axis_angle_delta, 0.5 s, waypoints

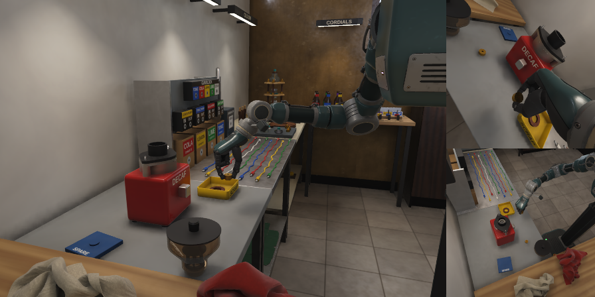R 486 -225 841, 1 0 -100, 87 49 1, 11, tips 15 26 124, 16 60 125, 7 45 63, -10 42 56, -22 41 51. Base. Camera 183 675 1167, 32 -92 -25, -94 -33 -1

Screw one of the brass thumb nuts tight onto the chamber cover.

position: 9.8 1.0 7.9; rotation: 0.04 -0.01 1.00 6.9; gripper: 0.0; thumb: 0.1 1.4 -0.3; index: 0.2 -1.4 -0.5; middle: 0.0 0.0 0.0; ring: 0.0 0.0 0.0; little: 0.0 0.0 0.0
base: 0.0 0.0 0.0
